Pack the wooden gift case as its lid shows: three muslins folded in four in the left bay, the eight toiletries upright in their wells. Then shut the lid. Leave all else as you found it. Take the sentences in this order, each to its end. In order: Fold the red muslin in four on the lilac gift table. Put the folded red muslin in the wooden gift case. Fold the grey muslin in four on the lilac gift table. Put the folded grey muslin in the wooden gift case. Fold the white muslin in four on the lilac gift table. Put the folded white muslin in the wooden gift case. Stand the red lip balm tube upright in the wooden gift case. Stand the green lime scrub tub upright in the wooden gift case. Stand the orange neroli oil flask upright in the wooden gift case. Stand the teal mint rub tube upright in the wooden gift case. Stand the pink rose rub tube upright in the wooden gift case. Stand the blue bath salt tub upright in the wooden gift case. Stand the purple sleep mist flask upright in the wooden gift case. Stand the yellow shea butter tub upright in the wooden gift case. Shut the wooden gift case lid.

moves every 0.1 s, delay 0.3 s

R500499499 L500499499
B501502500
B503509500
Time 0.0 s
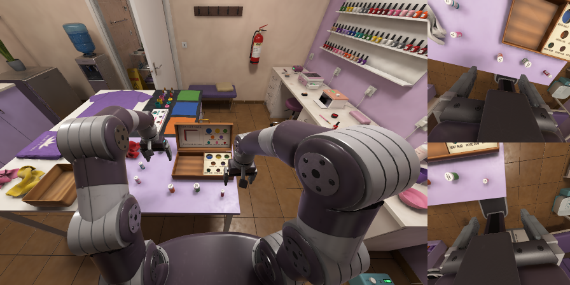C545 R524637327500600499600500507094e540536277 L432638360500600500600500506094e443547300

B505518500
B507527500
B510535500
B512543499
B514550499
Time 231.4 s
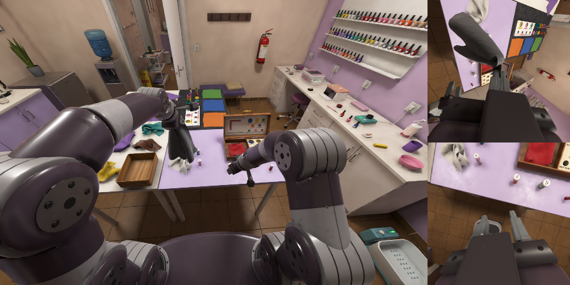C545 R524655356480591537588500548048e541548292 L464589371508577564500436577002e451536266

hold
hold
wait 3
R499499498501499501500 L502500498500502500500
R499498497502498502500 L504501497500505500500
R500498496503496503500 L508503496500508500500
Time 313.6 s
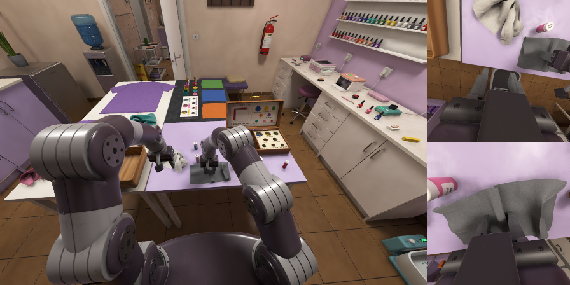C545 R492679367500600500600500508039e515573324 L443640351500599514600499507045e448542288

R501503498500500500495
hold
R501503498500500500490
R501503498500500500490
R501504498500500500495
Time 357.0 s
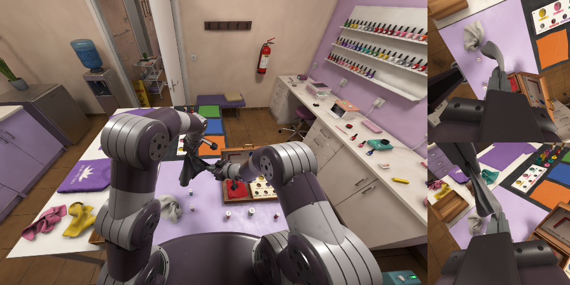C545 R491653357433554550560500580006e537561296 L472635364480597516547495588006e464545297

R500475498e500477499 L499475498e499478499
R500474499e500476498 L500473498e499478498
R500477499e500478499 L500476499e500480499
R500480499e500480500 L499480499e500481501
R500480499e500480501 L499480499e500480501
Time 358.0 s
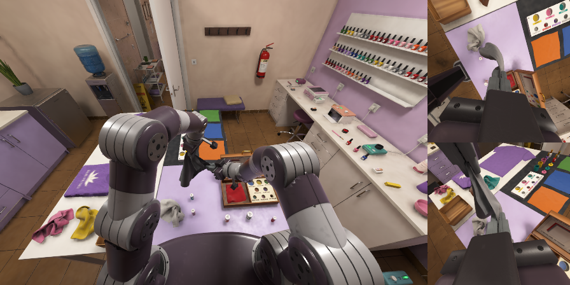C545 R491652358433554550560500580006e538560295 L472634364480597517547495588006e464544297

hold
hold
hold
hold
hold
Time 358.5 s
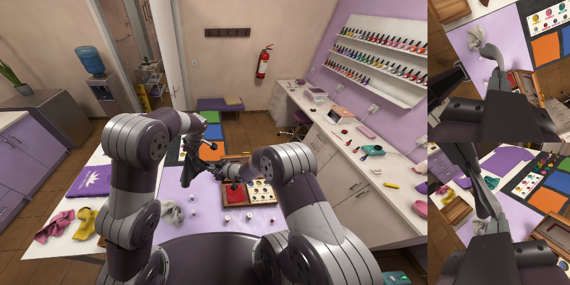C545 R491653357433554550560500580006e537561295 L472635364480597517547495588006e464545297

hold
L499499499500500500514
hold
L500498498
hold
L500499498500500500516
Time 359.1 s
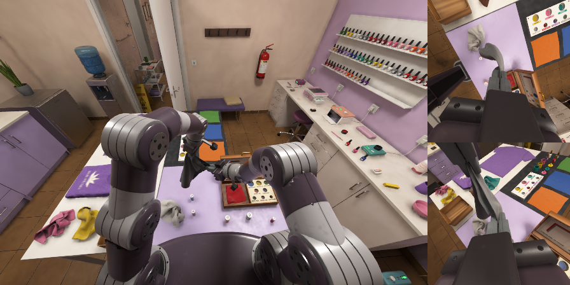C545 R491653357433554550560500580006e537561295 L472635364480597516547495588020e464545297

hold
L500499499500500500511
R500499499500500499500 L499498499501499499500
R500499499500499498500 L499498499501498498500
R500498498501498497500 L496496498500496495500
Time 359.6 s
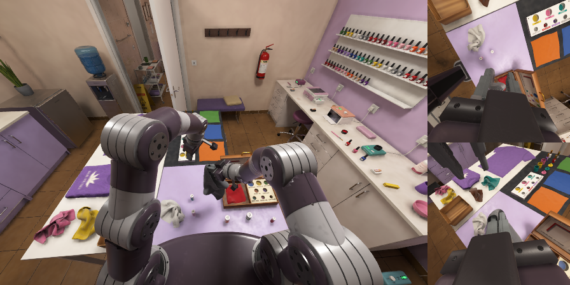C545 R491653357433554550560500580006e537561295 L472635364480597516547495588047e464545297

R501498498501498495500 L491493497500494492500
R501496498500497493500 L485490496500493490500
R501494498500496493500 L480488495499493490500
R501493498500496493500 L479488495499493490500
R502493499501497494500 L480489495500493490500
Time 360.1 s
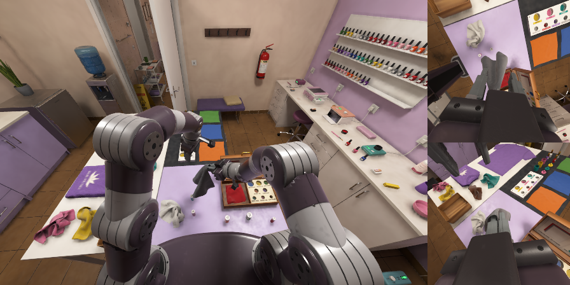C545 R491652357435559548557495582006e537559294 L468633363490598516539489592047e459543295

R503493500501497493500 L485492496500493490500
R503492499501496492500 L491495497500492489500
R503492499500496491500 L495499498499491489500
R503492500500495490500 L497501498499491489500
R502491500501495490500 L498503497500492488500
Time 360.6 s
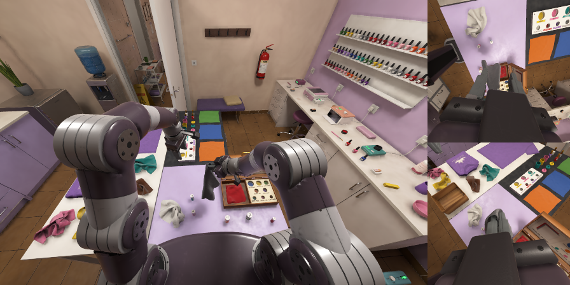C545 R493649357440566545551488585006e538554292 L459628362506599515525484596047e452540291

R502490500501495490500 L499505497500492488500
R502490500500494489500 L499507496500491488500
R503489501500494489500 L499508496500491488500
R502488501501495490500 L499510496500491488500
R502488502501495490500 L500511496500491488500
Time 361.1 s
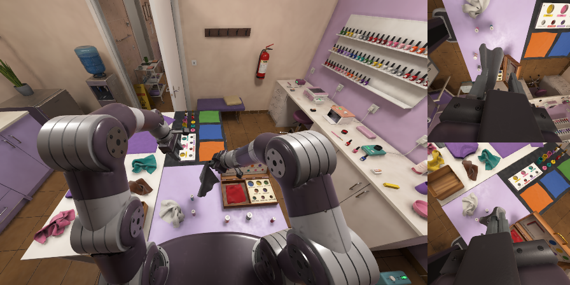C545 R494644358451577540537478590006e536547291 L458631361527595517502481598047e447541291

R503487503501494490500 L501513495499491488500
R503486503501494490500 L500516495499492488500
R502486503501495489500 L500518495500492488500
R502485503501495489500 L501519495500491488500
R502484503501495490500 L501521494500491488500
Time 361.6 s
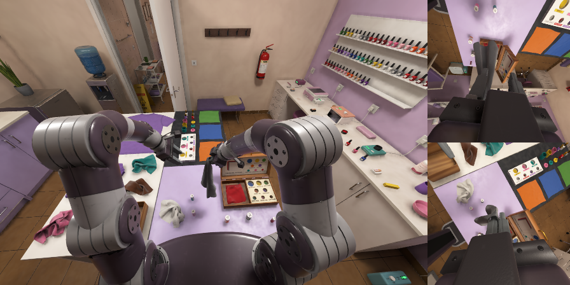C545 R496637359462585536523471593006e535541291 L458638359545586522482484597047e442543294

R503484504500495490500 L501522494500491488500
R504483504500495489500 L502524494500491488500
R504483505501495489500 L502526495500491488500
R503482505501494489500 L502528495500491489500
R503482505501495490500 L502529495500492489500
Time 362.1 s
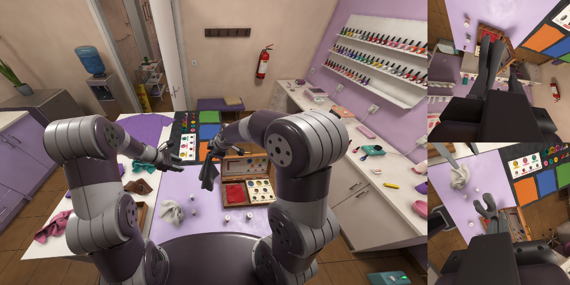C545 R497629362477591534507467594006e533539289 L458651357559574531463491592047e435550302

R503485504501496492500 L502524495500493491500
R502489502500497494500 L501516496500495494500
R502493500 L501508496500497497500
L502502498
hold
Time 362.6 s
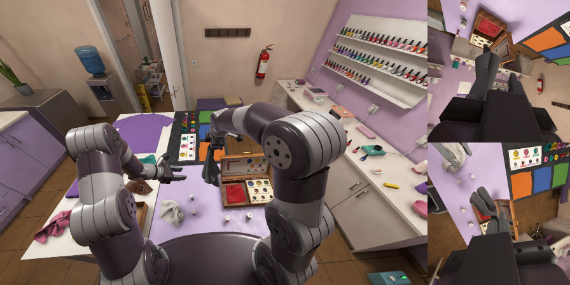C545 R498621364489593534494465594006e532538289 L459664355567563539450499587047e428563311

L501499499
hold
hold
L501499499
R501500499 L502499499
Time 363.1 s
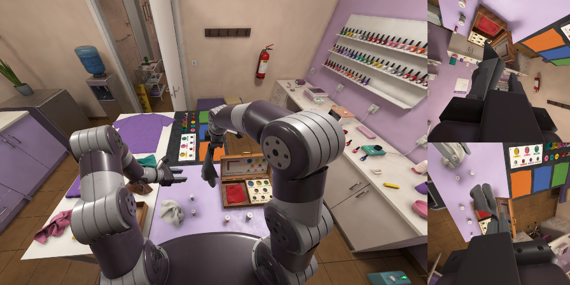C545 R498620365490594534493466594006e532538289 L459665355567562540449500586047e427564312

R502500498
hold
hold
hold
hold
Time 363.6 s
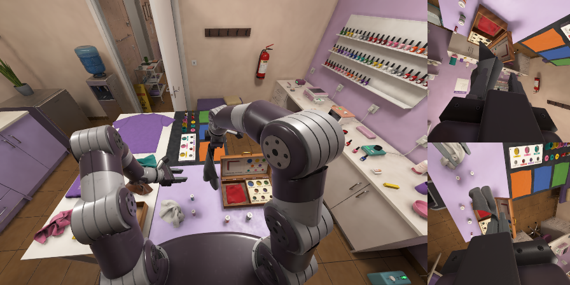C545 R499621365490594534493466594006e532538289 L459665355567562540449500586047e428564312

hold
hold
R501499499
hold
hold
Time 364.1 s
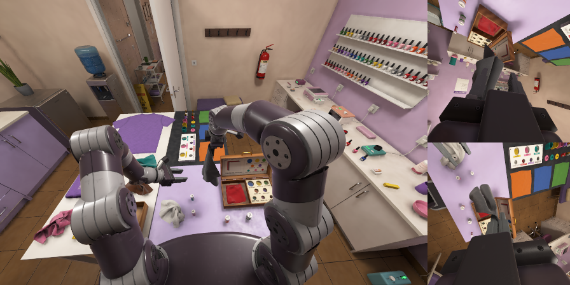C545 R499621365490594534493466594006e532538289 L459665355567562540449500586047e428564312

hold
hold
hold
hold
hold
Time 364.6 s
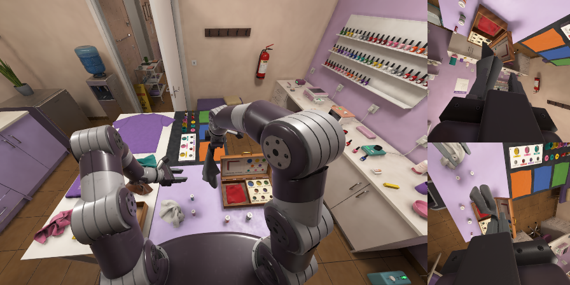C545 R499621365490594534493466594006e532538289 L459665355567562540449500586047e428564312

hold
hold
hold
hold
hold
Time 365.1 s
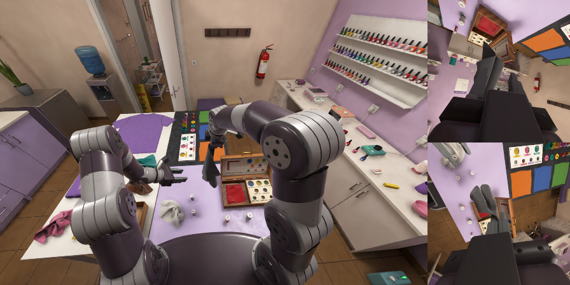C545 R499621365490594534493466594006e532538289 L459665355567562540449500586047e428564312

hold
hold
hold
hold
hold
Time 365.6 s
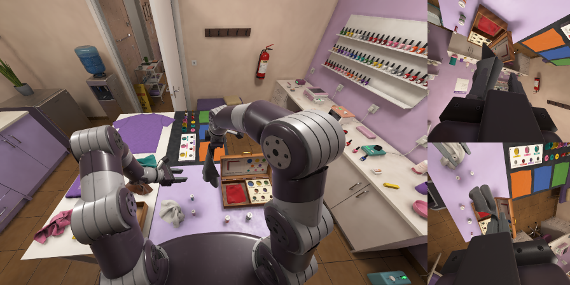C545 R499621365490594534493466594006e532538289 L459665355567562540449500586047e428564312

hold
hold
hold
hold
hold
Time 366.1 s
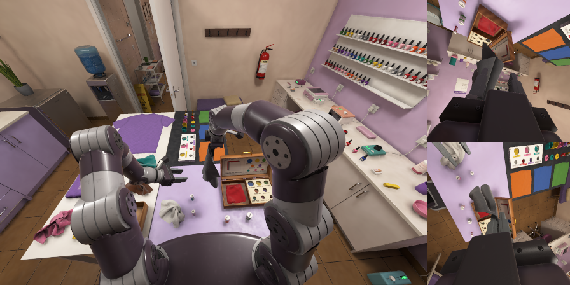C545 R499621365490594534493466594006e532538289 L459665355567562540449500586047e428564312

hold
hold
hold
hold
R501499499500502500500 L502499499
R501500499500504501500
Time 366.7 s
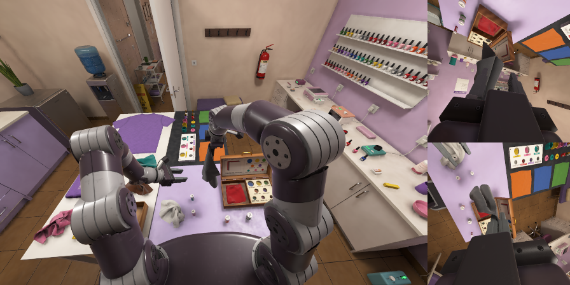C545 R499621365490594534493466594006e532538289 L459665355567562540449500586047e428564312

R501500499500508502500 L503499499500499499500
R502500499499511503500 L505499500
R502499498499513504500 L505499499500499500500
R502500499499513504500 L505499499501498500500
R501500499499513504500 L505499499
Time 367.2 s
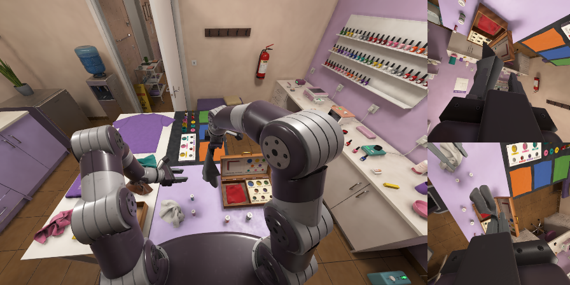C545 R499621365492594534505467594006e532539289 L460665355568561541448500586047e428564312

R501500499499514504500 L505499500500499500500
R501500499499514504500 L505499500500498500500
R501500499499514504500 L505499499
R502500498499514504500 L504498499500499500500
R502500498499514504500 L504498500500498500500
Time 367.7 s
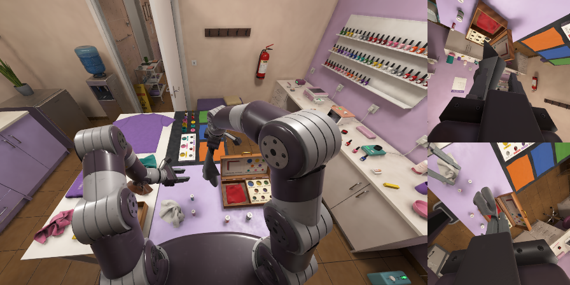C545 R499621365494594534532470590006e531539290 L462665355566561543446500584047e430564312

R501500499499514504500 L505499500
R501500499499514504500 L505499499501499499500
R502500499499513504500 L505499500501498499500
R501500499499513504500 L505499500
R501500498499514504500 L505499499500499500500
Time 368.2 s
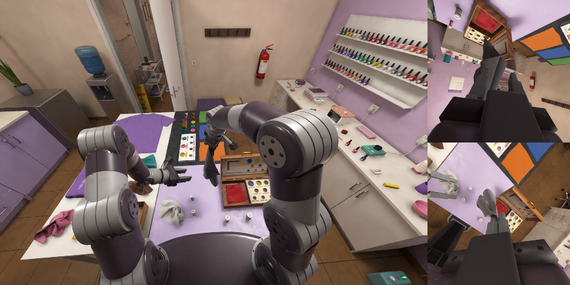C545 R499622365496594533557475578006e531539290 L464665356566560545443500582047e432563312

R502500498499514504500 L505499499500498500500
R502500499499514504500 L505498499
R501500499499514505500 L505498499500499500500
R501500499499514505500 L504499500501498500500
R501501499499513504500 L504499500
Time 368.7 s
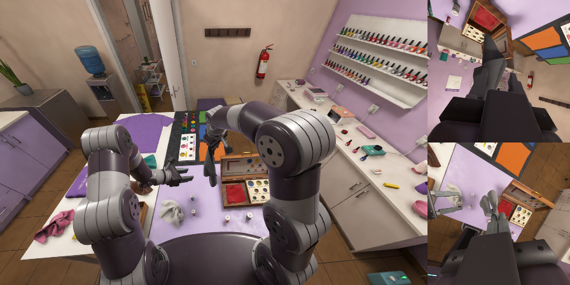C545 R500622365497595532577482561006e530539291 L467665356564560547441500581047e434563312

R501501498499513504500 L505499500500499500500
R501500498499514504500 L505499499500499500500
R502500498499514504500 L505499499500498499500
R502500499499514504500 L505499500
R501500499499514504500 L505499500501498500500
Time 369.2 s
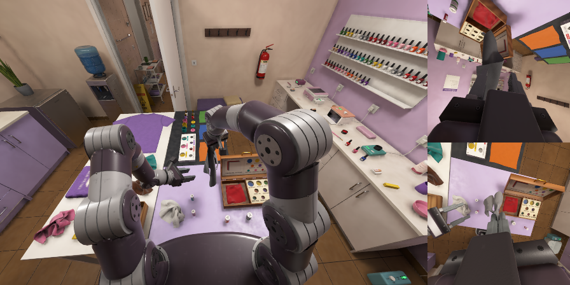C545 R500623365498595531593490536006e530540291 L469665356563560549439500579047e436563312

R501500499499514504500 L504498499
R501500499499513504500 L504498499500499500500
R501500498499513504500 L505499499500498500500
R501500498499514504500 L505499500
R501500499499514504500 L505499500500499499500
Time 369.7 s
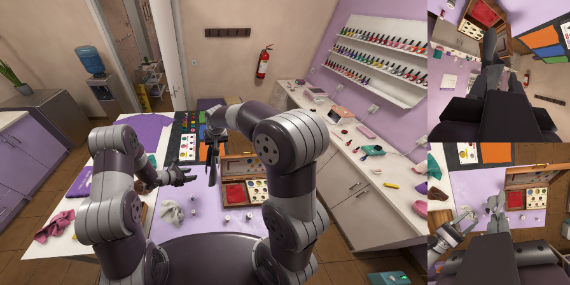C545 R500624365499596529599497513006e530540292 L471664357562559551436500577047e438563312

R502500499499514504500 L505499499500499499500
R502500499499514504500 L505499499500498500500
R501500498499514504500 L504499500501498500500
R501500498499513504500 L504499500
R501500499499513504500 L505498499500499500500
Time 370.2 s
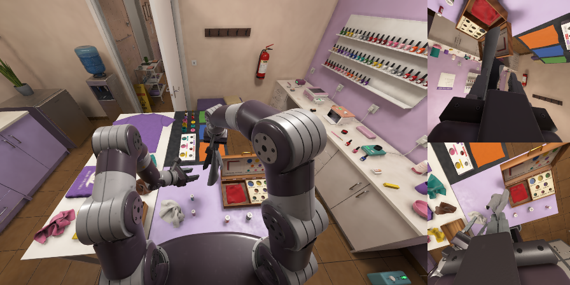C545 R501624365499596527599505486006e529541293 L474664357561559553434500575047e441563312

R501500499499514504500e500501501 L505498499500498500500e504499504
R501500499499514504500 L504499500
R501500499499514504500 L504500500500498500500
R501501498499514504500 L505499499
R501500498499514504500 L505498499501499500500
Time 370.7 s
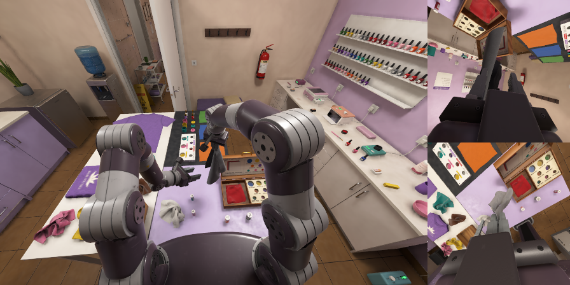C545 R501624365499597525590512458006e529541294 L476664358559558555432500573047e443562314

R501500498499514504500 L505499499501499499500
R501500499499513504500 L504499500500498499500
R500500499499513504500 L504499500500498500500
R500500499499514504500 L504499499
R501500499499513504500 L505499499501499500500
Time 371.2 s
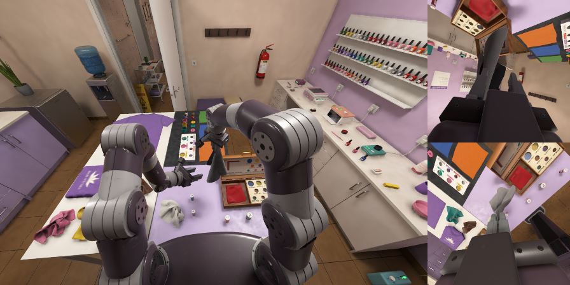C545 R501625365498597523575517436006e529541295 L478664358558558557430500571047e445563314

R501500499500512504500 L504498500501498500500
R501500498500509503500 L503498499
R501499498500506502500 L502499499
hold
R500499499500501500500
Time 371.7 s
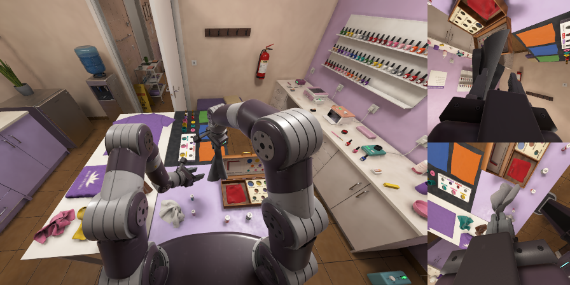C545 R501626365497597522559520422006e530542295 L480664358557557559428500569047e447562314

hold
hold
hold
hold
hold
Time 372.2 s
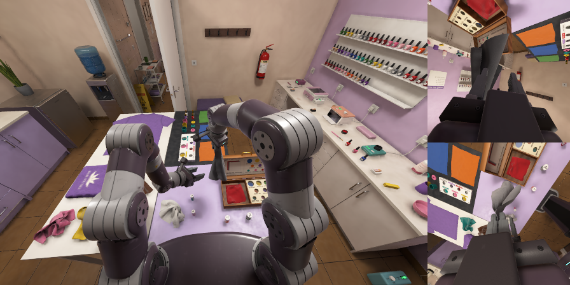C545 R501626365497597522557520420006e530542295 L480664359557557559428500569047e448563314

hold
hold
hold
hold
hold
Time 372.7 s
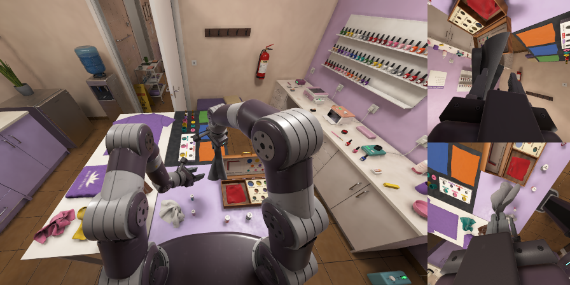C545 R501626365497597522557520420006e530542295 L480664359557557559428500569047e448563314

hold
R500500499500498500500
R500500499500496500500 L501500499
R501501499500493500500 L500501500
R501502499500490500500 L500502500
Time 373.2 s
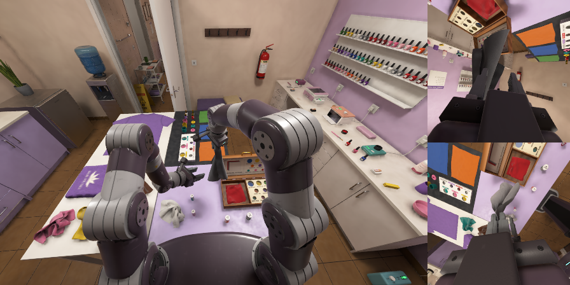C545 R501626365496597522558520421006e530542295 L480664359557557559428500569047e448563314

R501502499500488500500 L500502500
R501502498500487500500 L499502501500500499497
R500502498500487500500 L499502501
R500502499500487500500 L499502500500501500500
R500502499500487500500 L499502500
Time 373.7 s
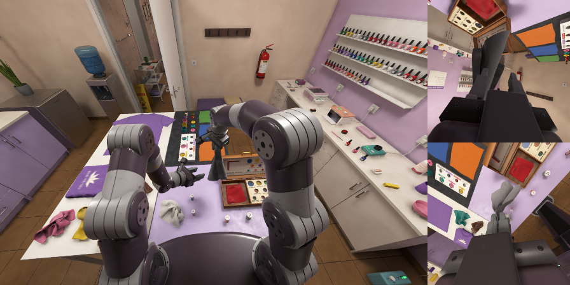C545 R501627365492597521574520435006e530542296 L480665359557557559428500569044e447564315

R501502499500487500500 L499502501
R501502498500487500500 L500502501
R501502498500487500500 L500502500
R500502499500487500500 L500502500499501500500
R500502499500487500500 L499502500
